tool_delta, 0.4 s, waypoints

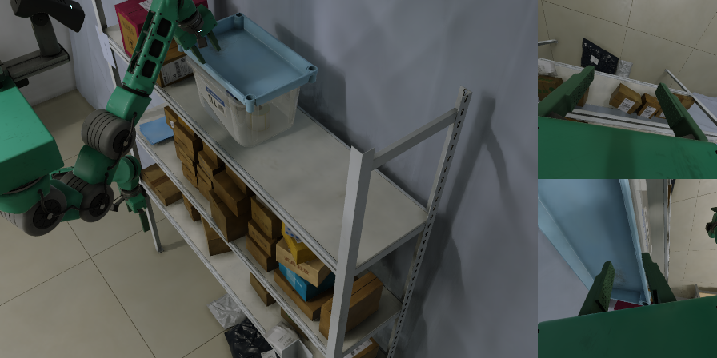R -176 913 1352, 27 93 26, -74 37 -56, 45. L -480 1548 1300, 0 100 0, -59 0 80, 104. Base. Camera 2576, -1 72 69, 100 1 0

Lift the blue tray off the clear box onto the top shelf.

R506521553 L500500500 B500500500
